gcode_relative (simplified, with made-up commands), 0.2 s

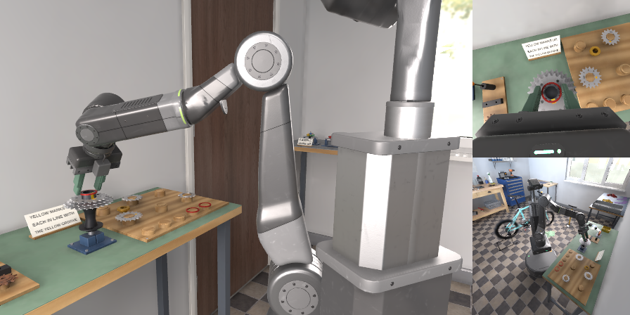R 431 388 146, 48 24 -85, 44 -90 0, 41. Base. Camera -481 353 381, 91 -37 -19, -37 -93 0

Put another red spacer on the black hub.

G91 G1 X-0.1 Y0.0 Z-5.6 A0.0 B0.0 C0.0 S31.4
